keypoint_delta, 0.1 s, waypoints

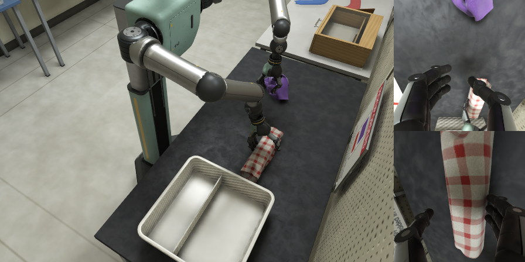R 321 1073 822, 35 91 -23, -77 42 48, 103, tips 0 -61 145, 23 59 147, 0 60 147, -23 59 147. L 359 975 1112, -3 99 -12, 85 -4 -53, 32, tips 0 26 145, 23 -24 146, 0 -24 147, -23 -24 146. Base. Camera 1147, 0 76 65, 100 0 0

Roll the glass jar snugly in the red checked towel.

R538469476498500500506498496t500501500i500499500m500499500r500499500 L499500498505500500497500505t500500500i500500500m500500500r500500500 B500500500
